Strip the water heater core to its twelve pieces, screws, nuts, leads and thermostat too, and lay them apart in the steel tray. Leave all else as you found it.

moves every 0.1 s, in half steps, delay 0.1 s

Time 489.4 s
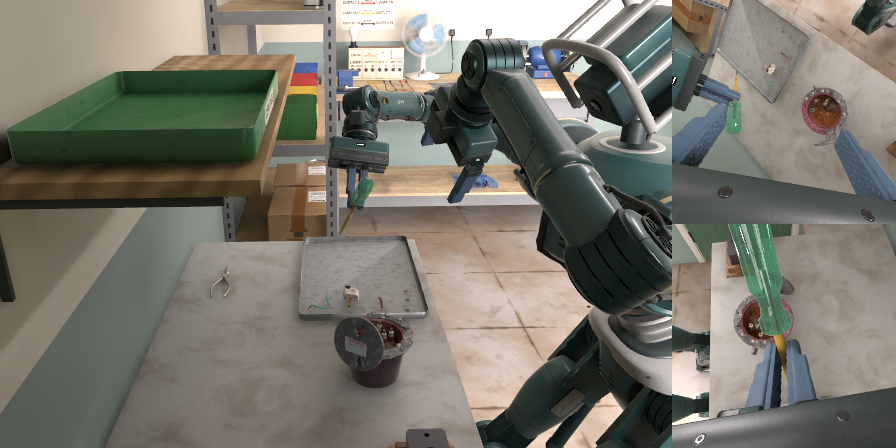C523 R506607516492576436401485493007e562579606 L540575475482582554530557424107e571568384

R418546574528510505500e485492483 L499542494502456483500e519496485
R421558571528508505500 L498548492501450481500
R426566566528508505500 L498550490501448481500
R429576563526508506500 L498554490503446479500
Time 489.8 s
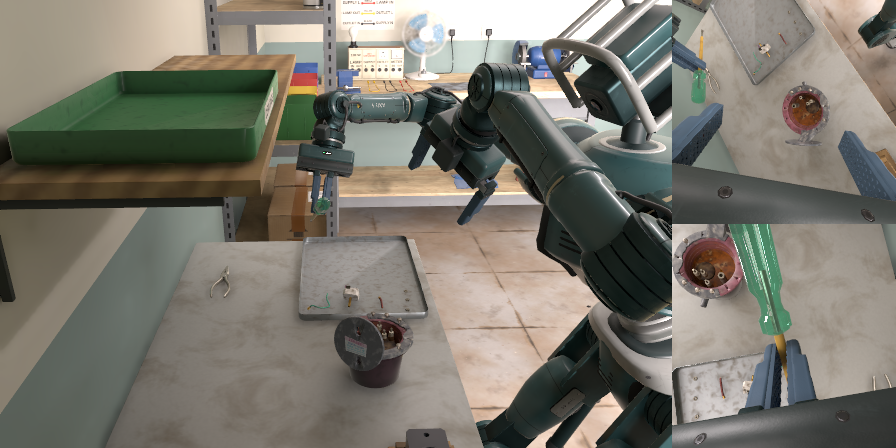C523 R489618533486588454402482496007e558579602 L540584473475584548561552440110e574568381

R433578562524508504500 L498554490503446479500
R436582559522508505500 L498554490501446479500
R437586555524508504500 L498554492501446479500
R437588555524508506500 L500552492503446479500
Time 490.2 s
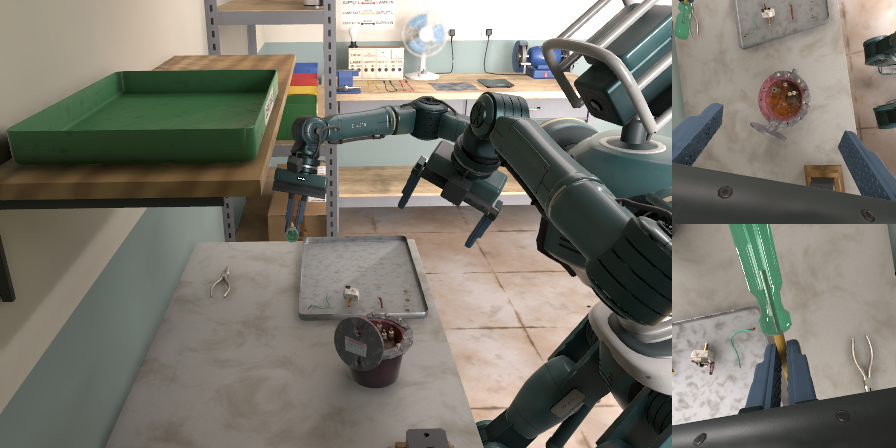C523 R473638548481595473402480498007e551584595 L539598471471588537589540477110e575568381

R439590554524506506500 L500552490503446479500e497494505
R445590551524506504500 L501554489501446479500
R450590546524508504500 L502554491501446479500
R461588534517506504500 L502554491503446479500
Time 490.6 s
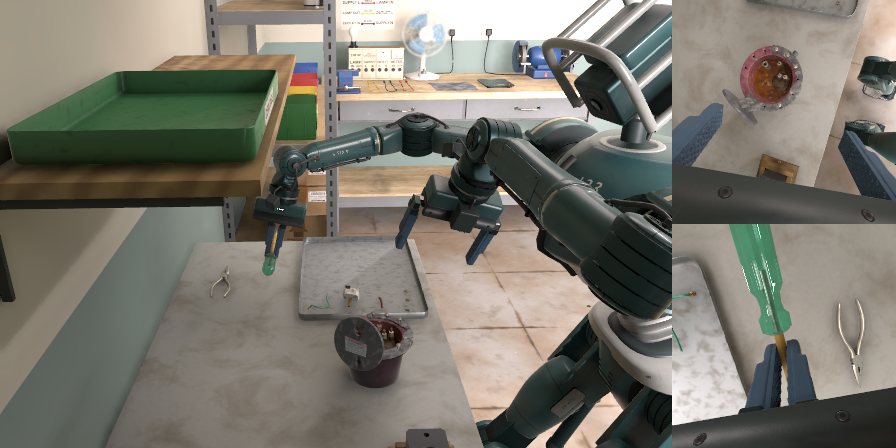C523 R462655559478597489402478499007e546590588 L539608469471592528596527512110e574568381

R472580521511504503500 L500554490503446479500
R484568512 L502556491501446479500
R495556503 L502560491501446479500
R498540499 L502558493503446479500e484510512
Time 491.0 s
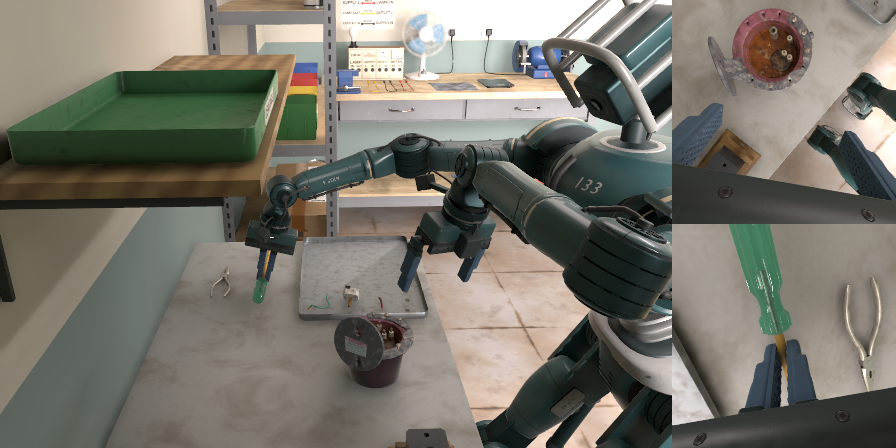C523 R457673563476597497403476500007e542601578 L539623467478596518583509555110e569570384

R500526498 L501558496504450483500e487510507
R500512498 L496570499512464497500e496528493
L490588502519478512500
L489602505524490523500
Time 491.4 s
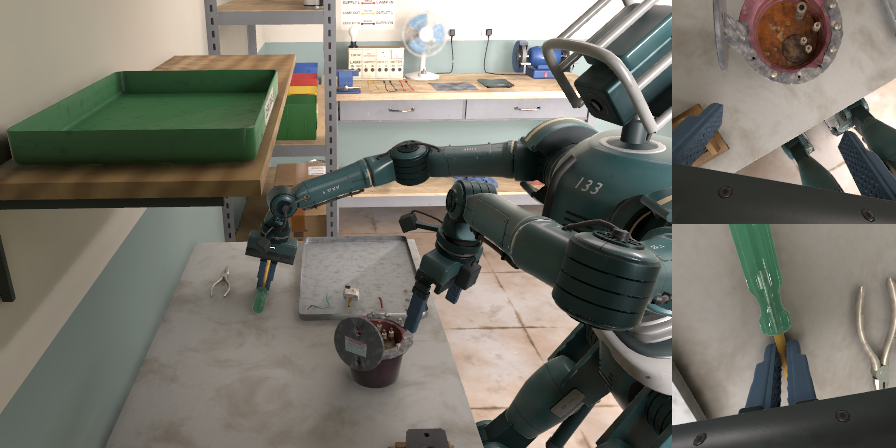C523 R457676563476597497403476499007e542603577 L538639467476595520564500576110e568577383

L488602509526498529500
L488582511529500534500
L488558511530500538500
L492534508524500531500
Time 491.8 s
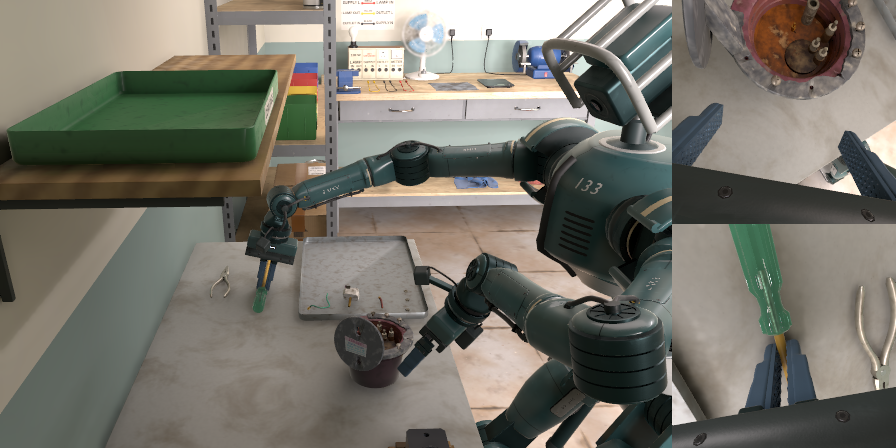C523 R457676563476597497403476500007e542603577 L536657469454580538564499577110e573595376

L493516506515500519500
L495508503509500510500
L494508501506500509500
L494508501506500509500
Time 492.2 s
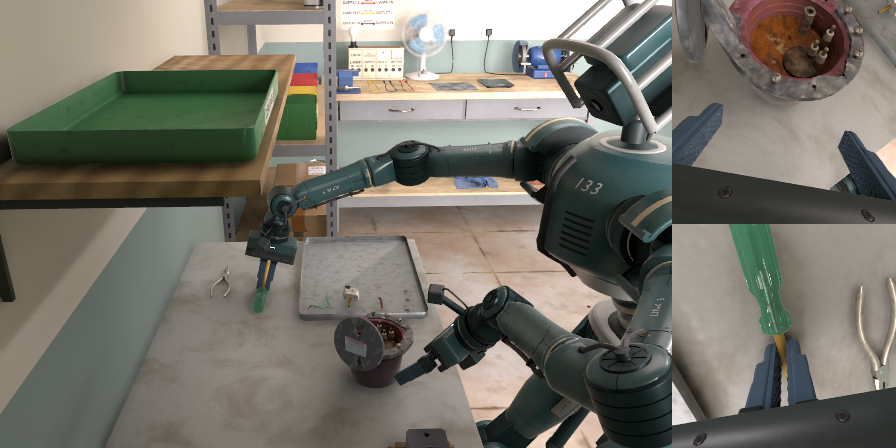C523 R457676563476597497403476500007e542603577 L535660470447572544564499577110e576601374

L497508503506500507500
L497508505506500507500
L495508505506500509500e517536496
L495508503506500509500e527548493
